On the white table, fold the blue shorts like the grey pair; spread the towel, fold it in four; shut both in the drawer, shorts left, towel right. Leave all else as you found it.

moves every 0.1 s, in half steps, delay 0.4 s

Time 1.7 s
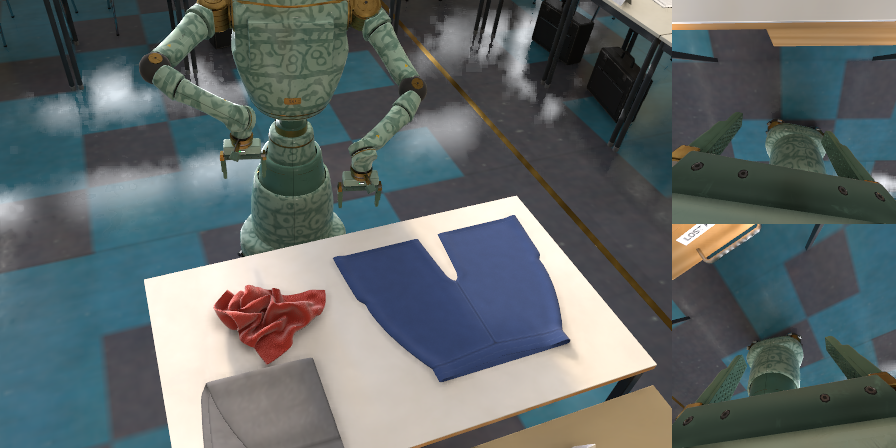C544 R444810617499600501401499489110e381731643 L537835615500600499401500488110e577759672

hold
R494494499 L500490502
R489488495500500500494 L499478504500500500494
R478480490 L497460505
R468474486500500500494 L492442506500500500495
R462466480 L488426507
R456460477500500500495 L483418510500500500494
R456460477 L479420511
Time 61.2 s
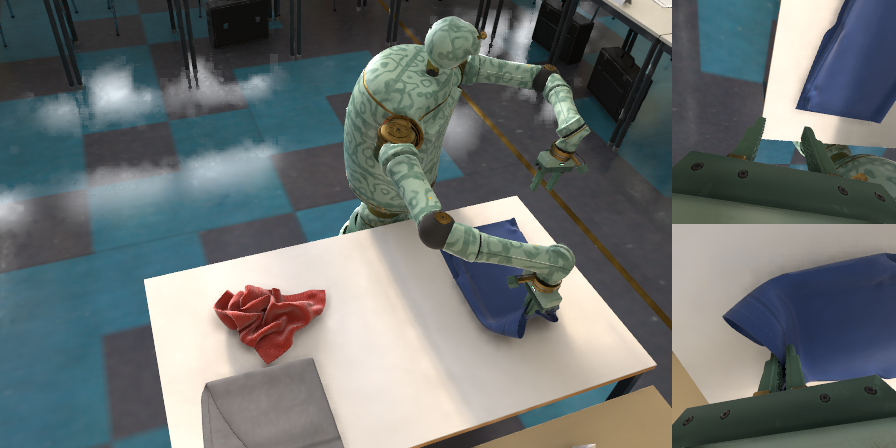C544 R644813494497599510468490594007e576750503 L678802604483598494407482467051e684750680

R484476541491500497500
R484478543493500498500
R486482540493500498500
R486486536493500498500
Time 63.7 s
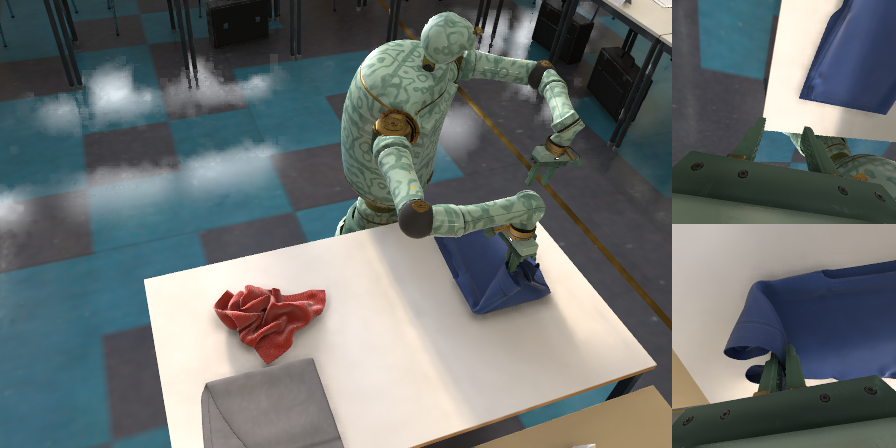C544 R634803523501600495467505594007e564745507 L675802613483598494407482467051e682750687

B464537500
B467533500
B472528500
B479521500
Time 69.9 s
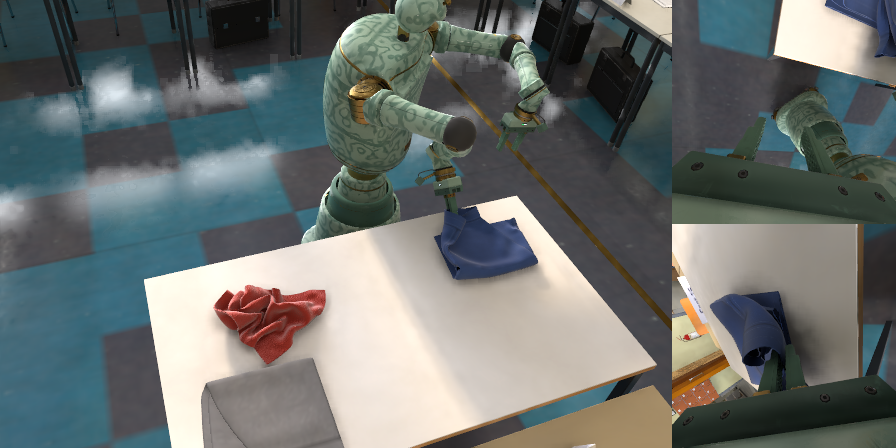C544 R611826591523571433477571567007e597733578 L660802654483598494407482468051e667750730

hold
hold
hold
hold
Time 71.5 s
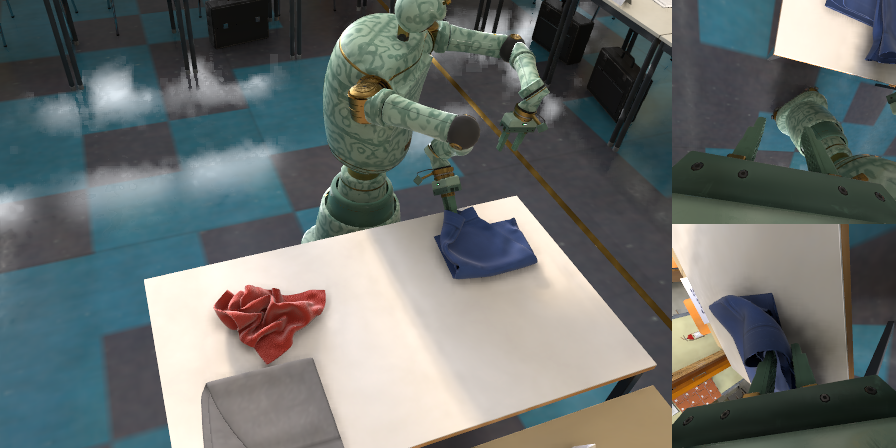C544 R610827592523570432478572566022e600735582 L660802654483598494407482468051e667750730

R495498518521500506500
R493498523523500507504
R490498526524500509500
R488498527526500509500
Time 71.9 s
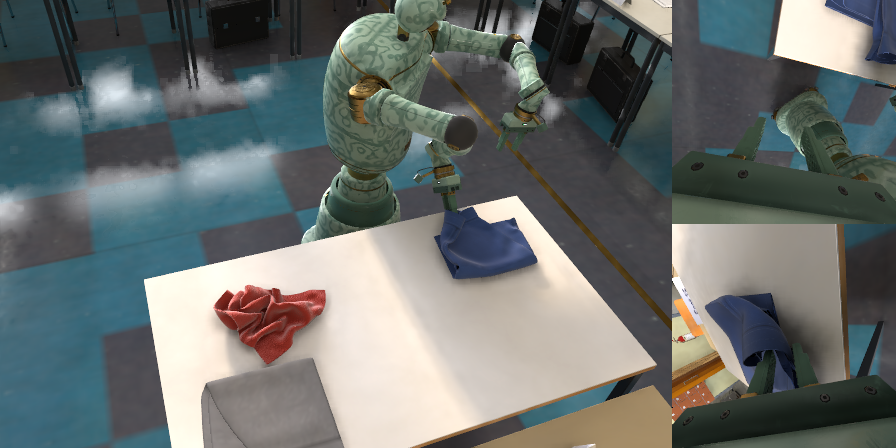C544 R610826594522574437475567570029e598733579 L660802654483598494407482468051e667750730

R489498531526500509500
R488496533526500509505
R488494535526498509500
R488494533526498509500
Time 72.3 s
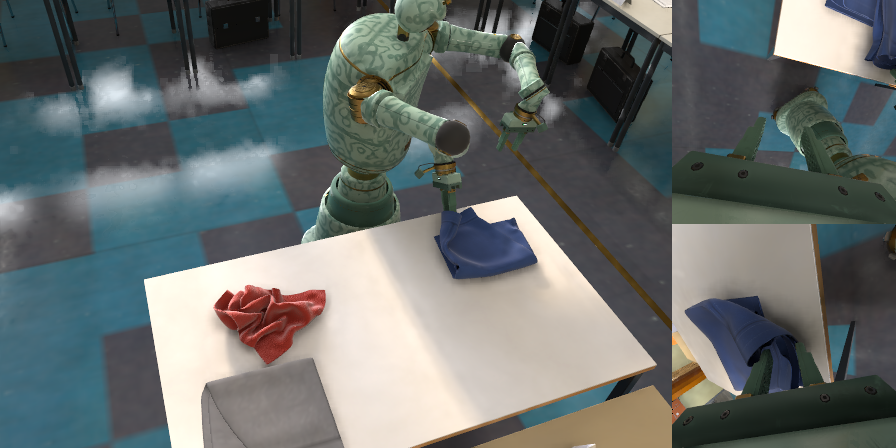C544 R608826599517585450472553580033e591733572 L660802654483598494407482468051e667750730

R490492528524500509500
R490486520524500509505
R492472507520496508500
R492456494517492507500
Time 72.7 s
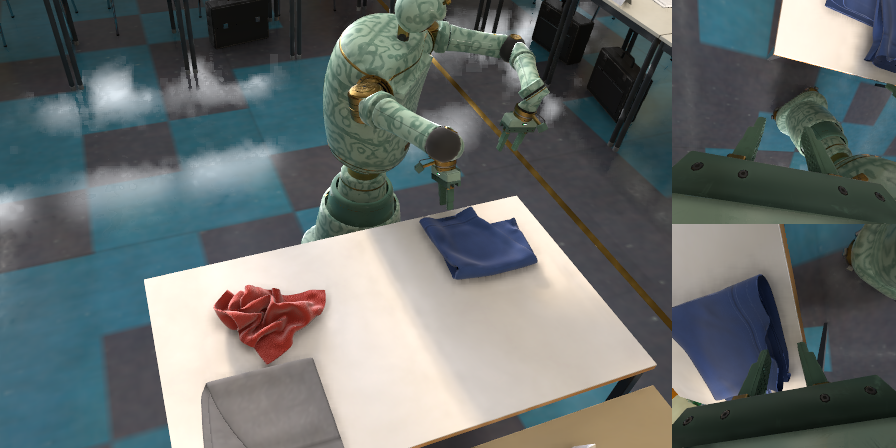C544 R606825606512594467469535588038e584734566 L660802654483598494407482468051e667750730

R495440485515490508500
R495432478513488506503
R493438473508486506500
R489452472504484505500
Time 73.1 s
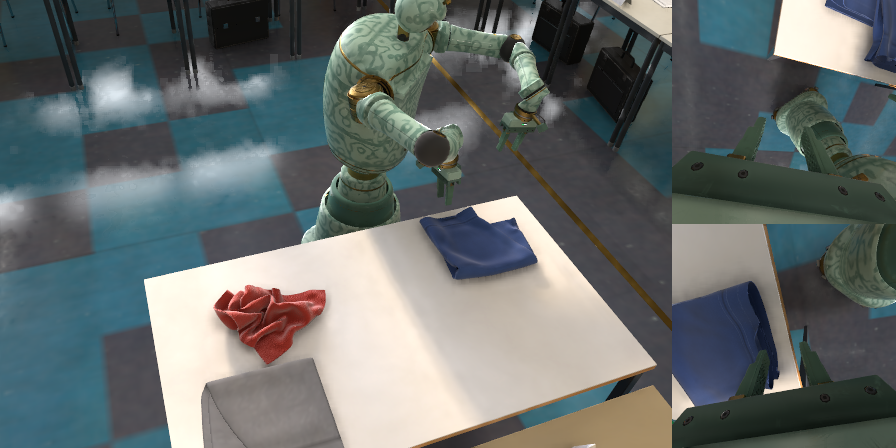C544 R604821609506598482466519592043e577734561 L660802654483598494407482468051e667750730

R486458469501482504500
R483460468499480503500
R478462465499480503500
R473462462499480503500e434498490
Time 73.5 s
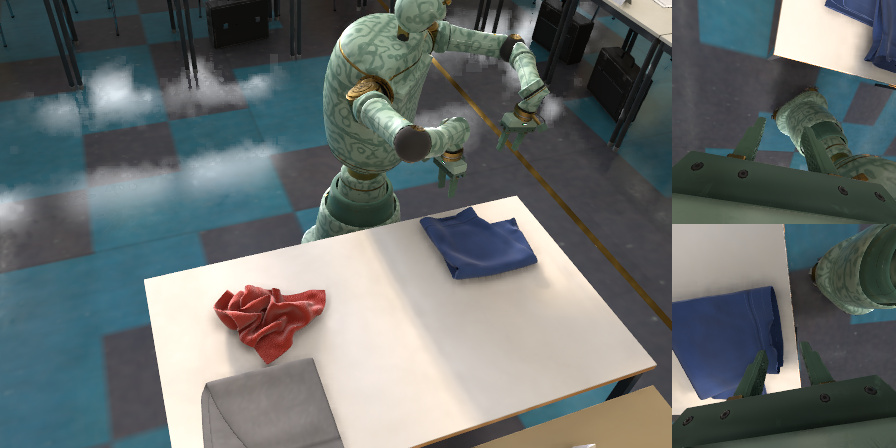C544 R603808604504600491457509590046e563727556 L660802654483598494407482468051e667750730

R470464459499480503500e430506491
R468466458496478501503e425516490
R463468455497478503500e422526492
R458470453497480503500e418538495
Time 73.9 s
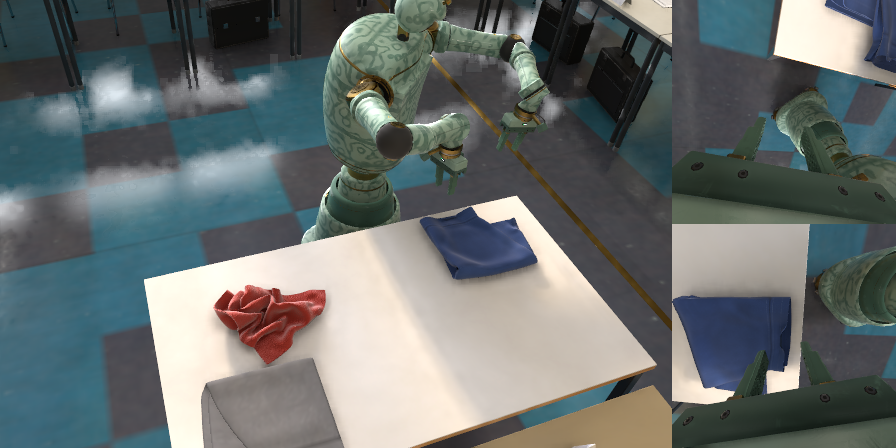C544 R599800597503600492444508582046e551723554 L660802654483598494407482468051e667750730

R454472450497480503500e418546499
R450476449497480503500e417554503
R447480446497480503500
R444484444497480503500
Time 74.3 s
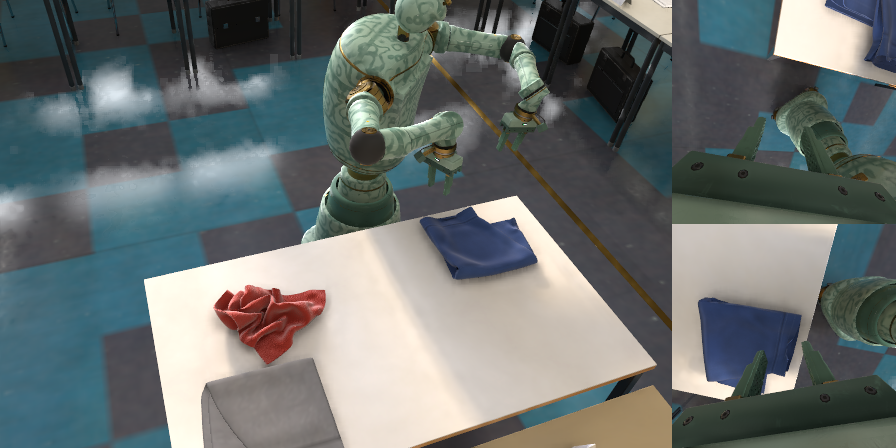C544 R592793589503600492431508572049e534727552 L660802654483598494407482468051e667750730

R445488446497482503500
R451492451497486503500
R461496462497490503500
R471498474499492503500
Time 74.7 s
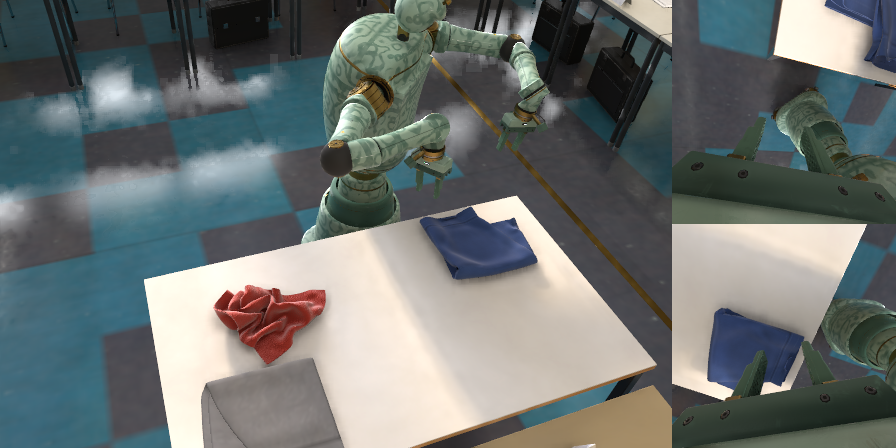C544 R582788578504600492421508561049e516738553 L660802654483598494407482468051e667750730

R484498484499496503500
hold
R499500498
hold
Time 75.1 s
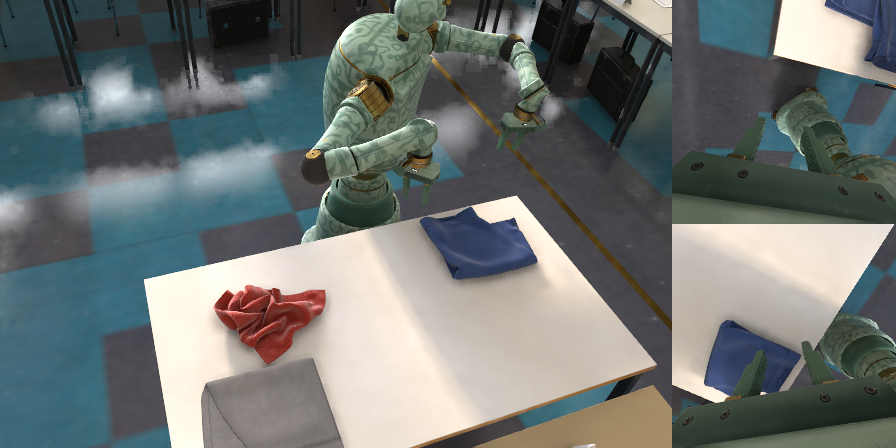C544 R573787569504600492415508552049e503750558 L660802654483598494407482468051e667750730

hold
R501498502500496500500 L499498503
R504498505500492500500 L498496507500498500500
R509498508499486503500 L496494514501494497500
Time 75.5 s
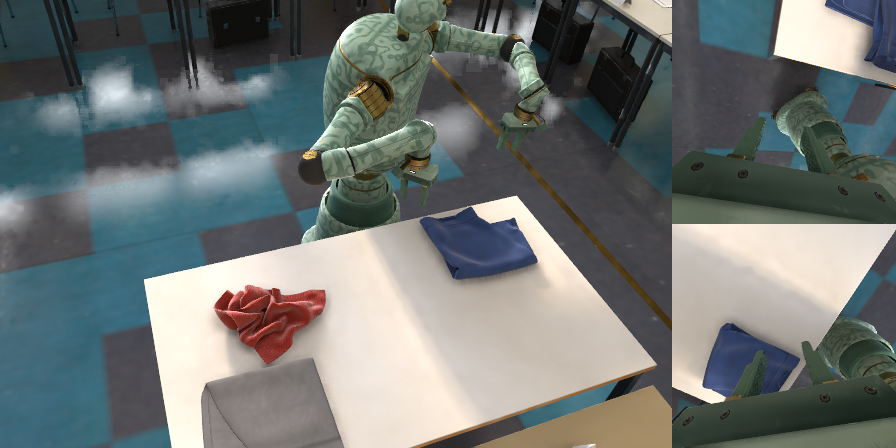C544 R571787568503600492414507551049e501751559 L660802654483598494407482468051e667750730

R511498509499480503500 L495494518501492497500
R516496510501476502500 L497494522502492499500
R516496512500472500500 L495492525502492499500
R517496513500470500500 L493490525501490497500
R517496513501472502500 L493490525501490497500
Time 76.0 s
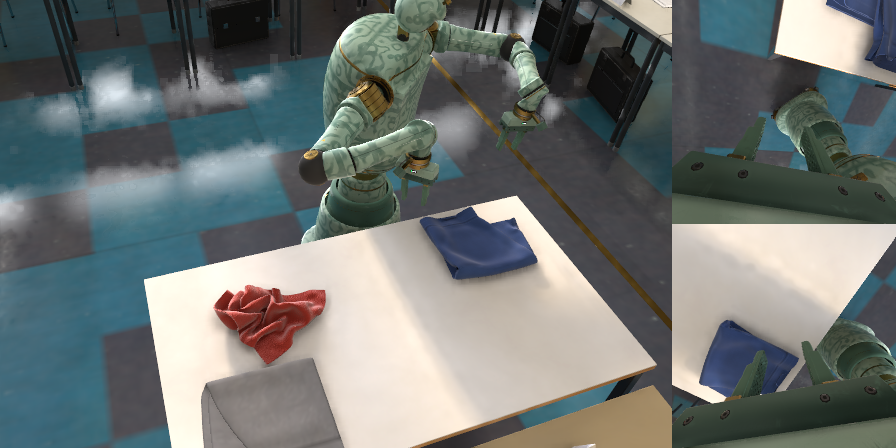C544 R572787568503600492412506546049e502750558 L660801655484599494408483466051e667749731

R518496511501472502500 L494492527503490497500
R518498511501470502500 L494492527504490499500
R517496513501470502500 L495490525502490499500
R517496513501472502500 L493490525501490497500
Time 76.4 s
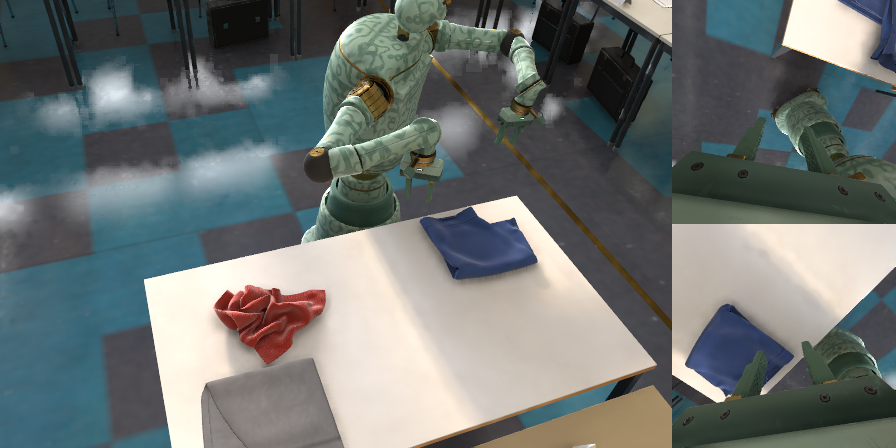C544 R576786571504600493404506528049e506747556 L659800660486599494410484460051e667747736

R517496513500472500500 L493492525501490497500
R517498513500470500500 L493492525502492499500
R517496513501470502500 L495490525504492499500
R516496512501472502500 L494490527503490497500
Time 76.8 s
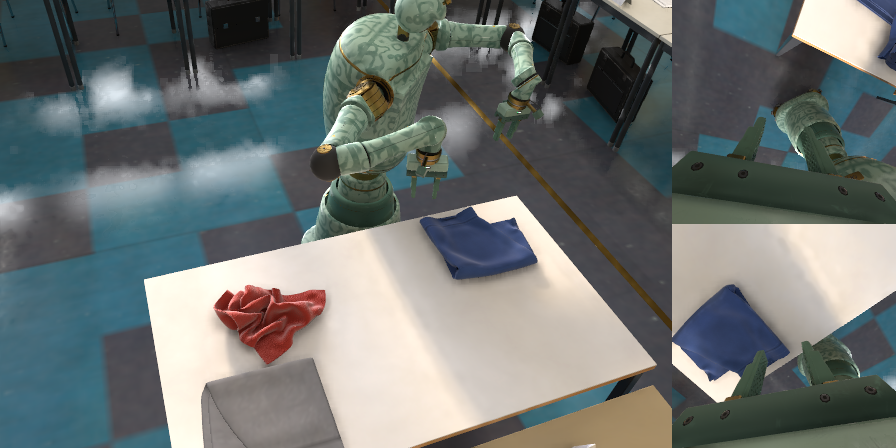C544 R580786573503600494400504507049e510743554 L658798665488599494413486453051e667745741

R518496511501472502500 L494492527501490497500
R517496513501470502500e520480498 L493490525501490497500
R517496513500470500500e519474500 L495490525502490499500
R516496512500472500500e518480498 L493492525502490499500
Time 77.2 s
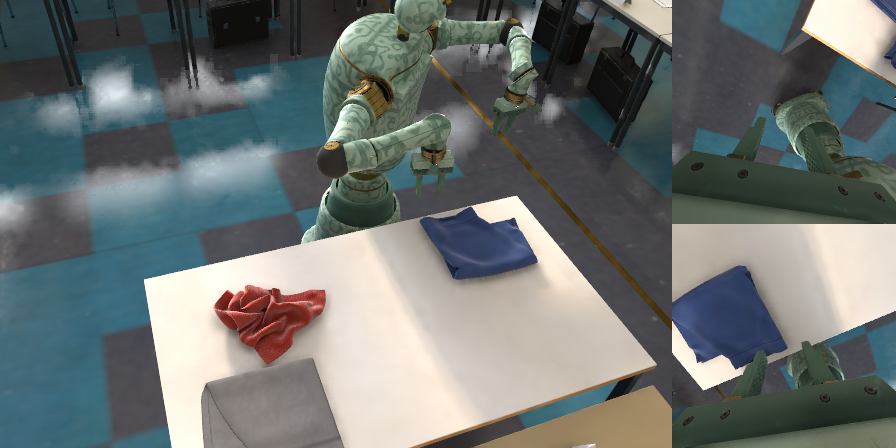C544 R583785576504600495401503486049e514739553 L657796671490599495416488447051e667742746

R517496513501472502500 L493492525503490497500
R517496513501470502500 L493490525503490497500
R518496511501470502500 L495490525502490499500
R516496512500472500500 L493492525502492499500
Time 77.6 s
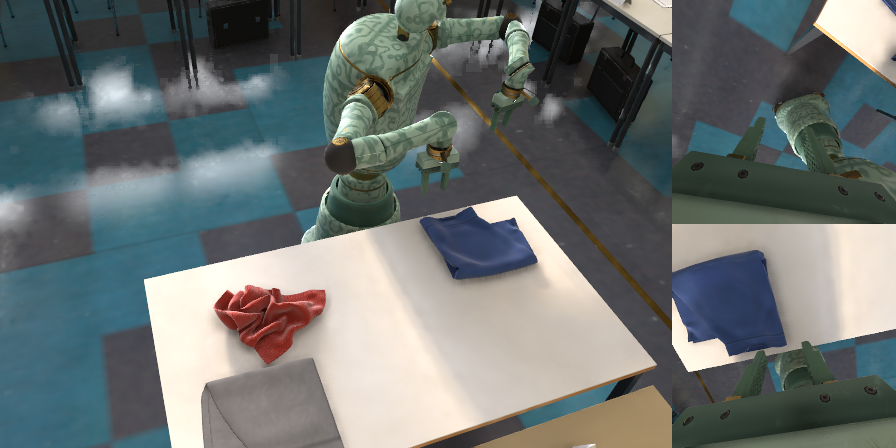C544 R587785578504600496406502465049e519735552 L656795676492600495420491441051e666740751

R517496513501472502500 L494492527501492497500
R517498513501470502500 L493490525503490497500
R517498513501470502500 L493490525503490497500
R516496512500472500500 L493492525502490499500
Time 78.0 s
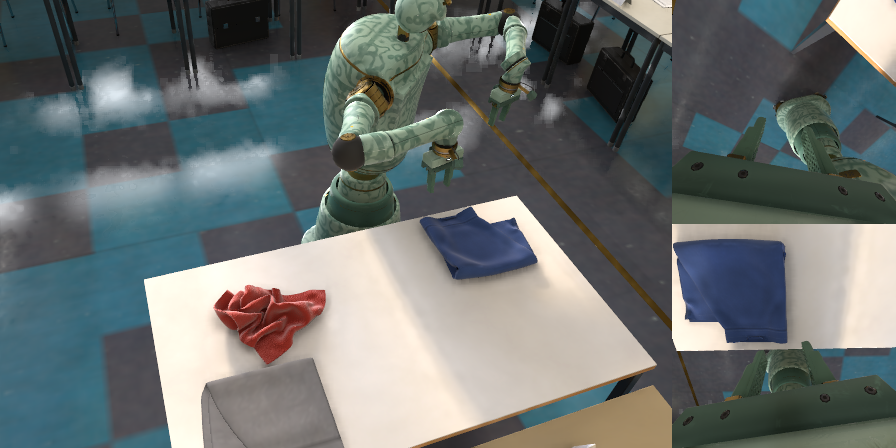C544 R591784580503600497416501446049e524731552 L655793681494600496424493435051e665738755

R516496512500472500500 L494492527502490499500
R517496513501470502500 L496490527501490497500
R517496513501470502500 L495490525503492497500
R519496513501472502500 L493490525503492497500
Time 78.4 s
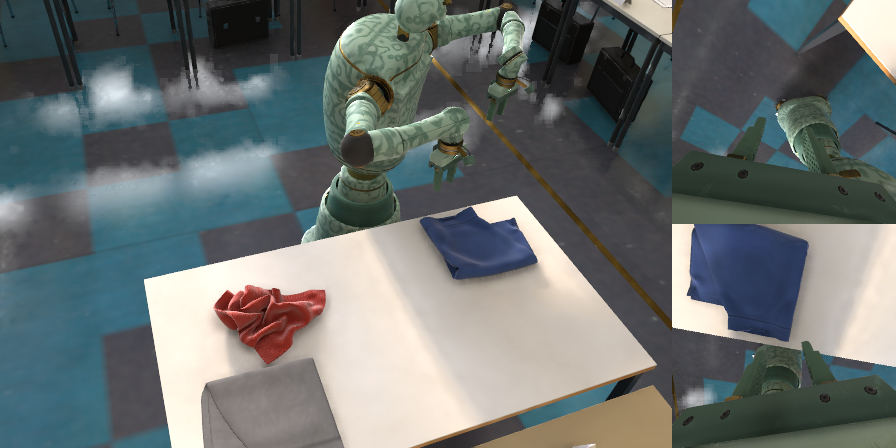C544 R595784583502600498429500429049e529728552 L654791686496600497429495430051e664736760

R516496512501472502500 L493492525501490497500
R516496512501472502500 L493492525502490499500
R514498512500474500500 L495492523502492499500
R514498510500476500500 L496492520501492497500
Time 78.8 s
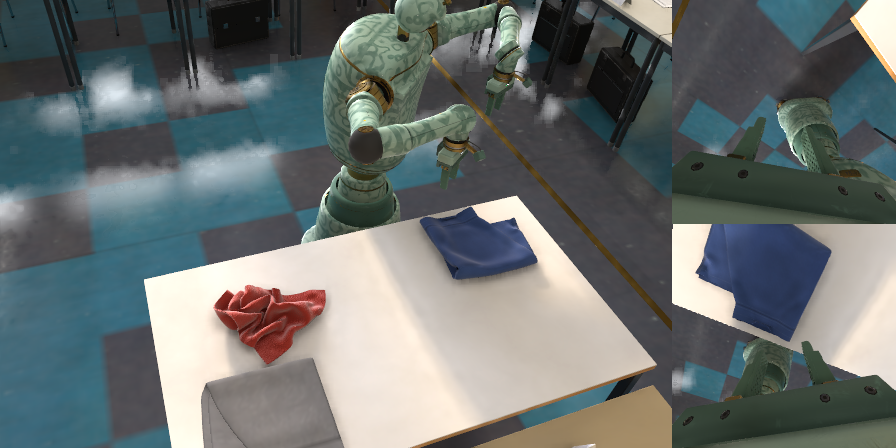C544 R598783586502600499446500416049e534726552 L653789692498600498434497425051e662734765

R511498507500482500500e514488504 L495494516501494497500
R506498504500488500500e508488504 L497494511502496499500
R503498503500494500500 L498498507
L499500503
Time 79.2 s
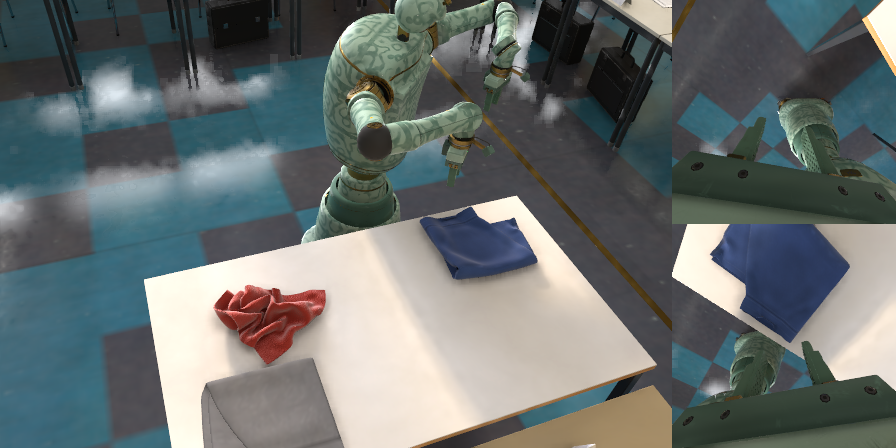C544 R602782588501600499464500407049e539723552 L651788697499600499439499421051e659733770

R500498500
hold
hold
hold
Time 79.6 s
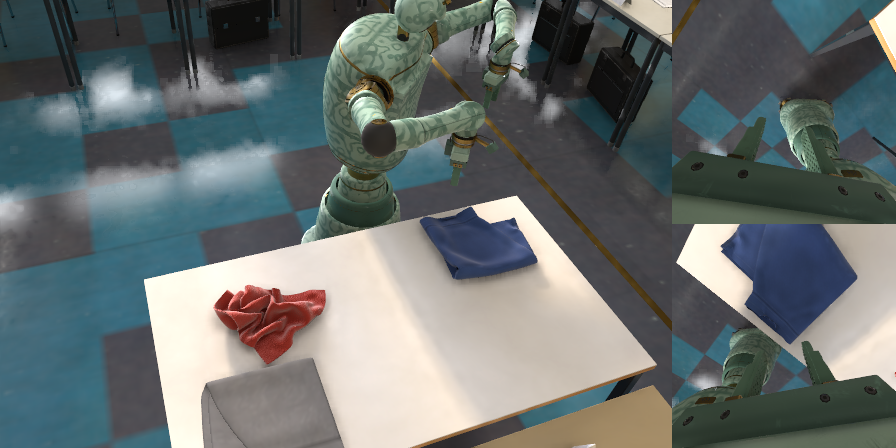C544 R604782589500600499473500404049e541721553 L651787700500600500442500419051e658732772

B500499499
B500495495
B499489490
B499482484
B499476478
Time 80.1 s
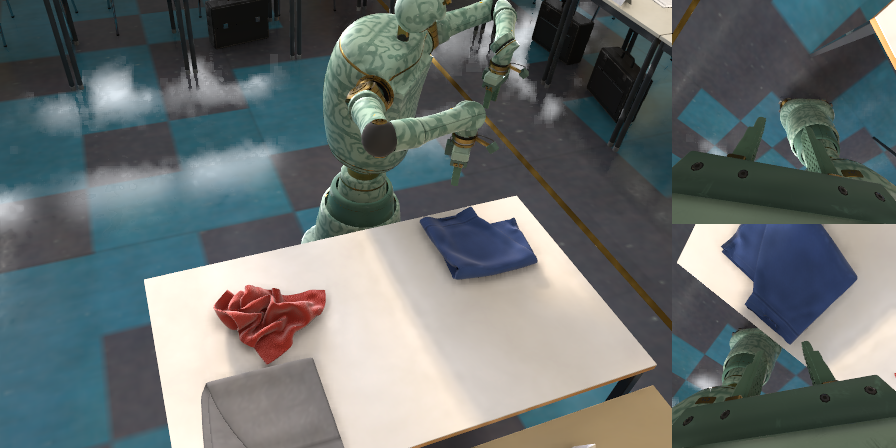C544 R604782589500600499473500404049e541721553 L651787700500600500442500419051e658732772

B499470472
B499463467
B499458462
B498453458
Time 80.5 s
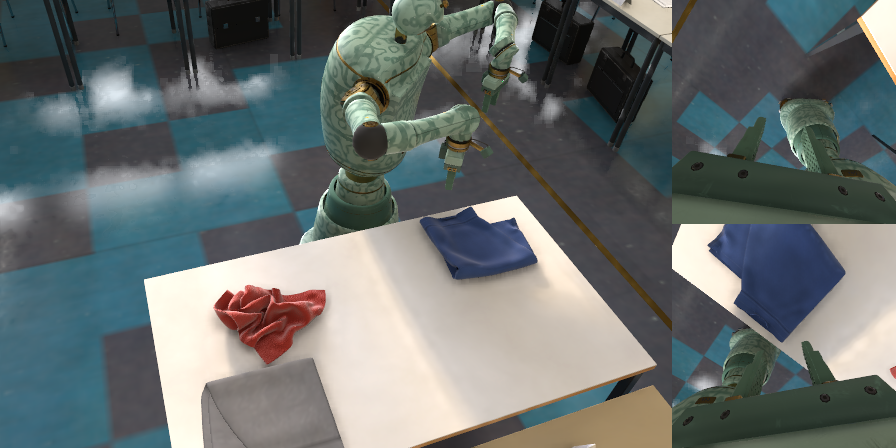C544 R598782582500600499470499405049e535721550 L649787691500600500439500421051e658732765

B497449454
B497446451
B497443448
B497439445
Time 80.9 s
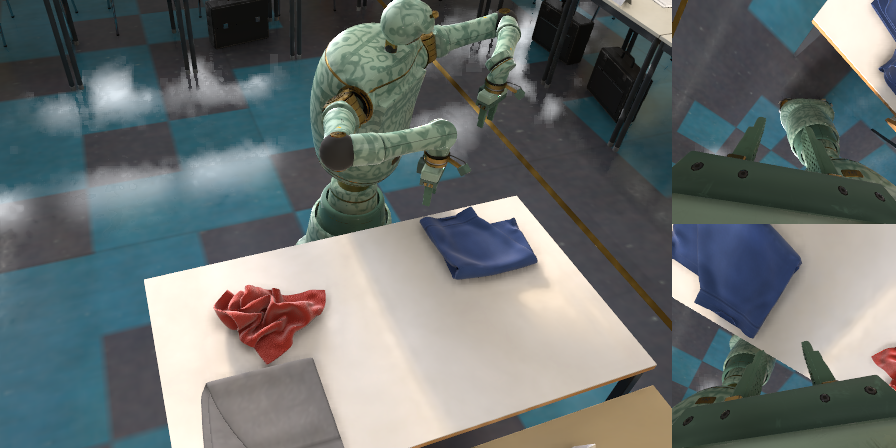C544 R579782563500600499460500408049e515721538 L641787666500600500431500428051e658732741

B496437444
B496437443
B496437442
B496437443
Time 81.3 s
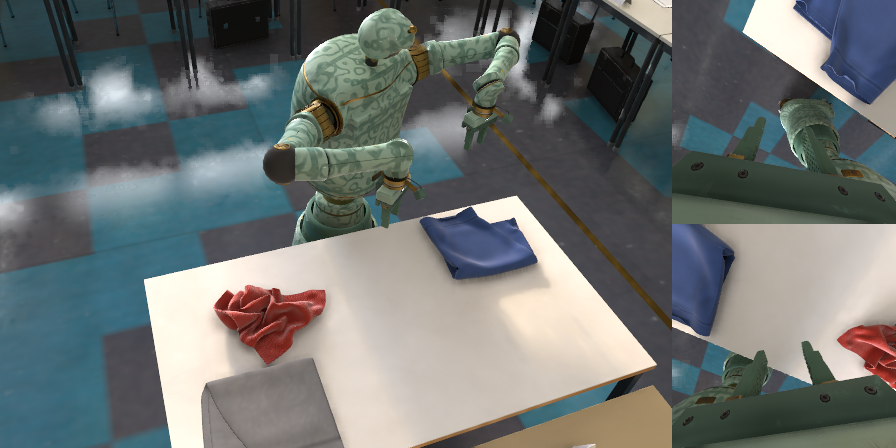C544 R548782540500600499447500415049e483721524 L624787633500600500421500438051e652732705

B496438444
B497440446
B497443448
B497446451
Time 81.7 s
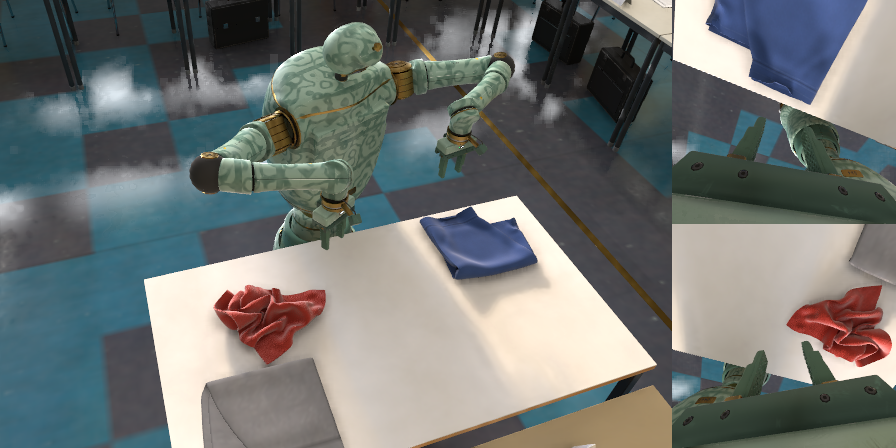C544 R509782518500600499434500425049e442721514 L600787597500600500412500452051e640732664

B497449454
B498453458
B498459462
B498464467
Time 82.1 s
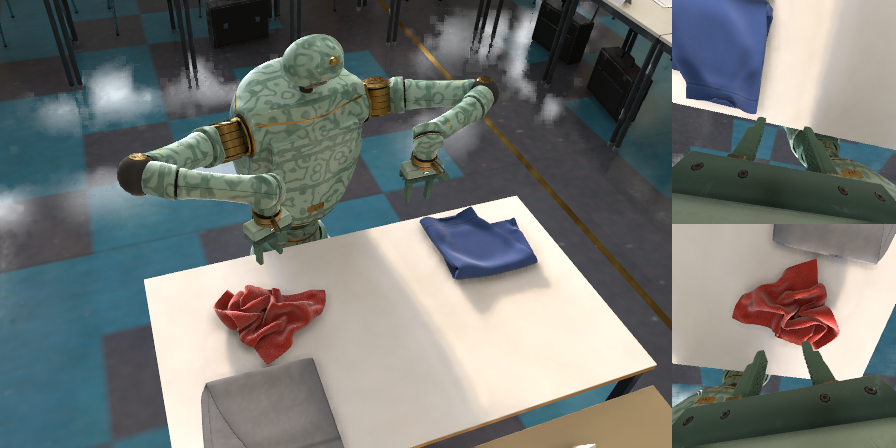C544 R470782505500600499423500436049e402721511 L572787568500600500406500467051e621732627

B499470473
B500476478
B500482484
B500488490
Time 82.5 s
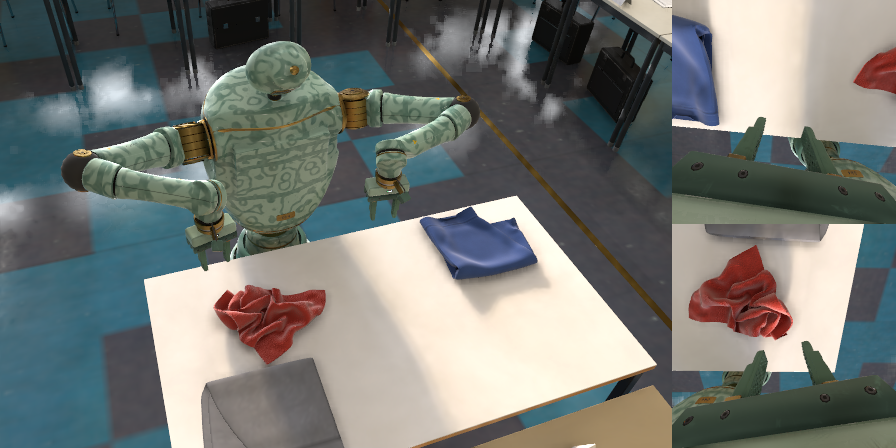C544 R439782498500600499416500446049e371721513 L547787550500600500402500478051e603732601

hold
hold
hold
hold
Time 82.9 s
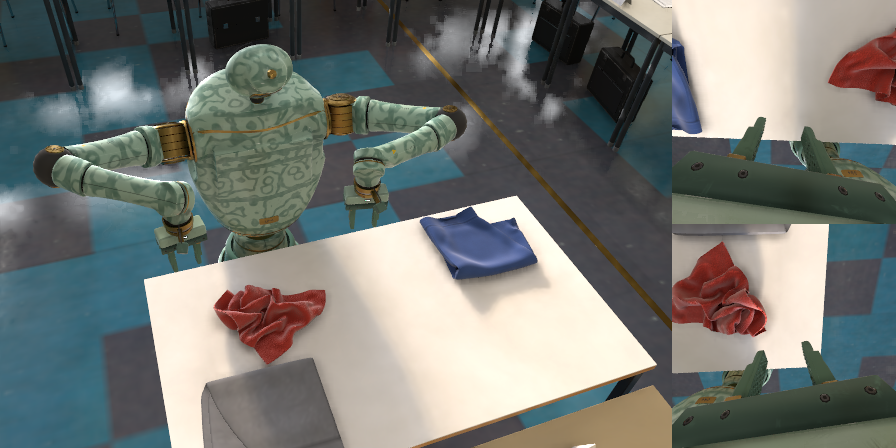C544 R423782497500600499413500451049e355721516 L535787541500600500401500484051e592732588

hold
hold
hold
E499499
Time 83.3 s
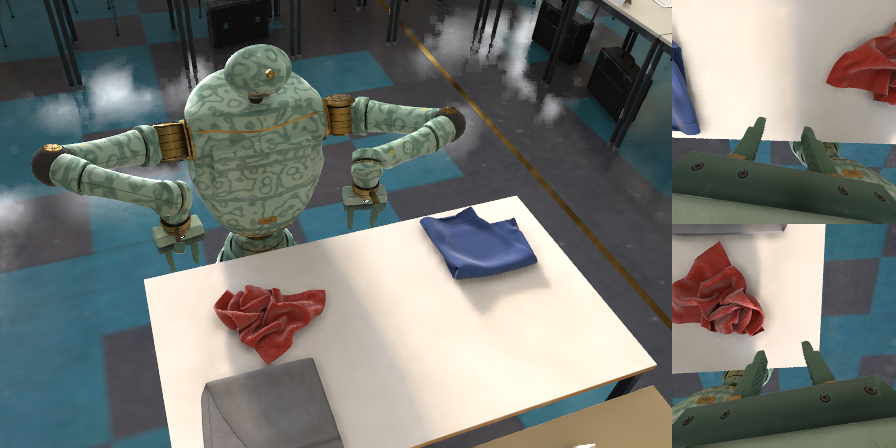C544 R423782497500600499413500451049e353721516 L534787541500600500401500484051e590732587

E488489
E474476
E466469
hold
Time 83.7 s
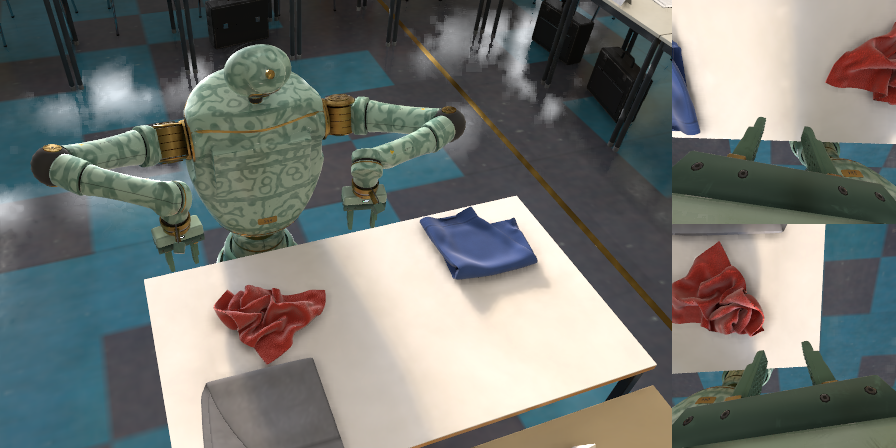C544 R422782497500600499413500451049e353721516 L534787541500600500401500484051e590732587

hold
hold
hold
hold
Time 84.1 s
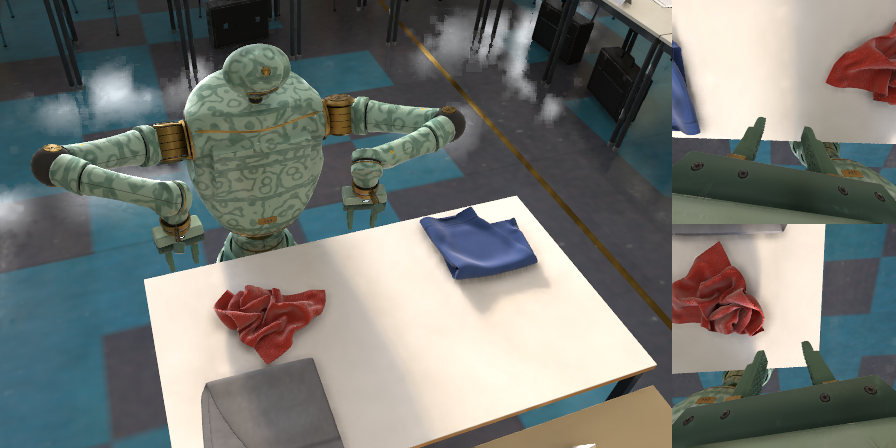C544 R422782497500600499413500451049e353721516 L534787541500600500401500484051e590732587

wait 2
R508500496500504500500 L497500497
R520500490500510500500 L494500494
R532500482500516500500 L490500486500502500500
R540500476500520500500 L487502483499502502500
R548502473500526500500 L484504479499502502500
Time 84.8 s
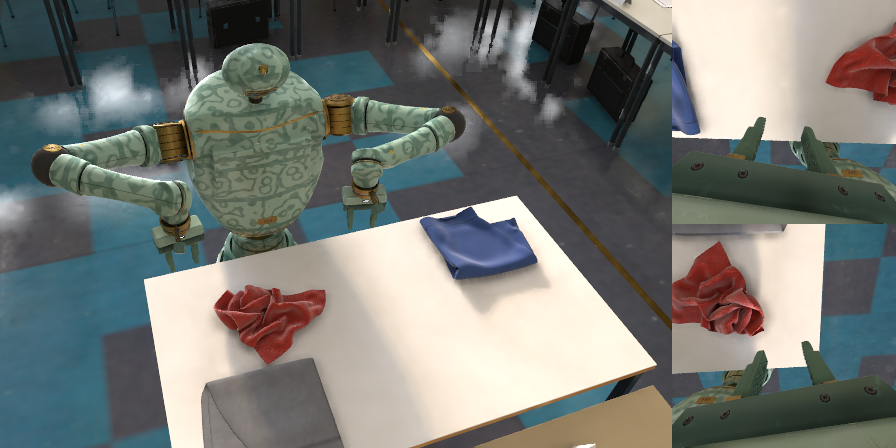C544 R422782497500600499413500451049e353721516 L534787541500600500401500484051e590732587

R555504471500528500500 L483504477
R555506471502530501500 L483506477499502502500
R553508470500530500500 L483510477499502502497
R552508472500530500500 L482512479499502502500
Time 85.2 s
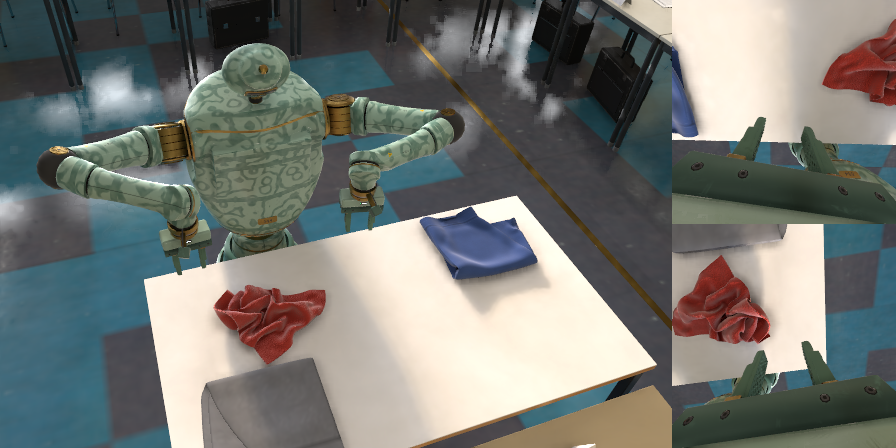C544 R428782493499600499408499461049e359719512 L532787538499600500401499485051e589732583

R550510473500530500500 L482512479499504502500
R547512474500530500500 L482512479
R547512476500530500500 L481514481
R544514478500530500500 L481516483497502501500
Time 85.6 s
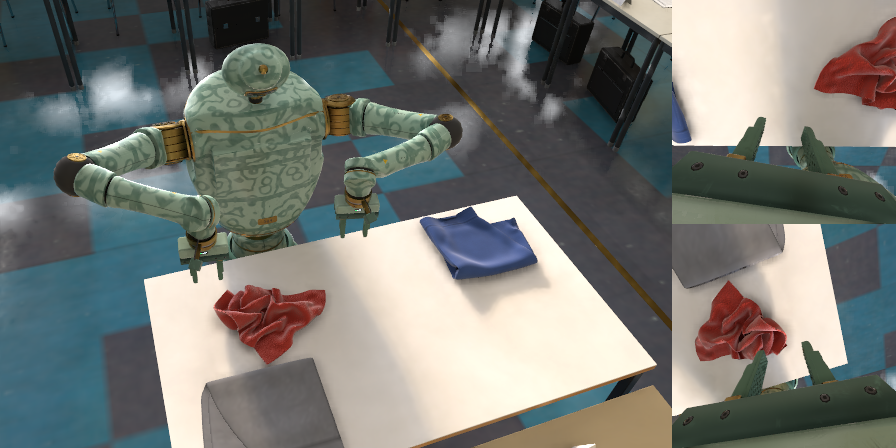C544 R440784487498600500402498481049e371718505 L528789533498600500401498486048e587732578

R542514479499530502500 L483518483
R540516478497530501500 L483520481499502502500
R539518480498530499500 L483522483499502502500
R536520481500530500500 L482522485499504502500
